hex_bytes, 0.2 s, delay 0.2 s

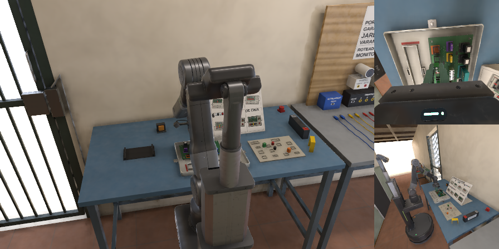R 11 879 1196, 0 100 0, -18 0 98, 12. Base. Camera 1771, -2 53 85, 100 3 0

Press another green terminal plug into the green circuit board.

800803813800800800FFF800800800
